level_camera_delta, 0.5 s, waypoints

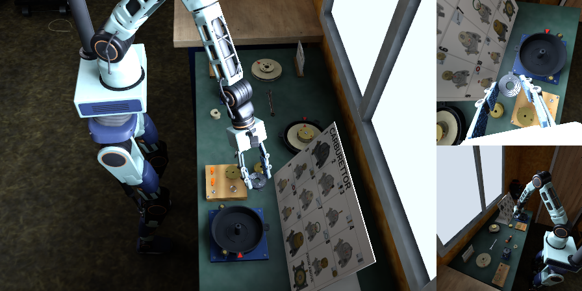R 107 1043 705, 24 90 -36, -84 1 -54, 57. Camera 1160, -1 78 62, 100 1 0

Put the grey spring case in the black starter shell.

R438517366500530501491
